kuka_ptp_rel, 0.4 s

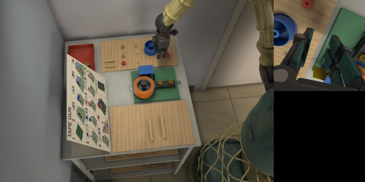R joints 159 26 -26 125 -27 -26 -17, 507 -517 113, 1 1 -100, -12 99 1, 33. Torso joints 662. Base. Camera 682 320 1286, -2 -46 -89, -100 7 -1

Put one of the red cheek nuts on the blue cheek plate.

PTP_REL {A1 0.89, A2 3.81, A3 -6.62, A4 0.93, A5 -4.13, A6 3.33, A7 -5.10}
